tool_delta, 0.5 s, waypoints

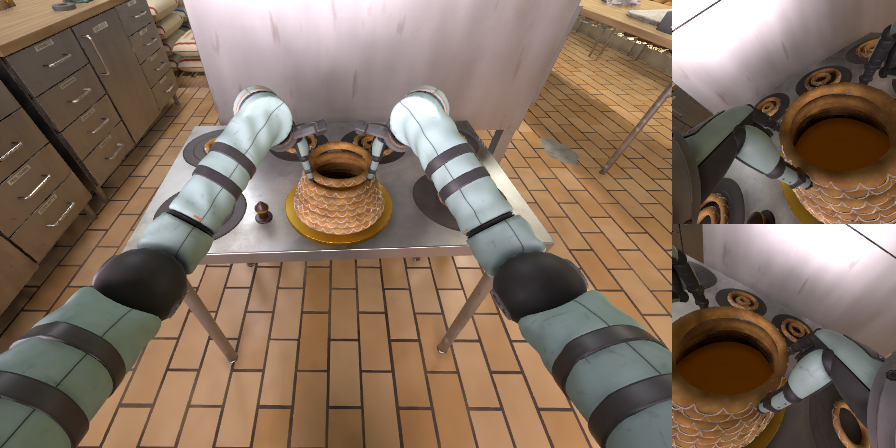R 74 378 541, -31 95 5, 13 -1 99, 50, tips 10 -2 105, 11 84 105, 5 37 55. L -58 378 541, 32 95 5, 13 1 -99, 50, tips 11 2 105, 10 -83 105, 5 -38 53. Base. Head 0 33. Camera 516, 0 72 69, 100 0 0

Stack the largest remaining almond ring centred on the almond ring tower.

R501503511500500500486t503503501i502494502m500500500 L497496510499500500485t505498500i501503501m500501503 B500500500
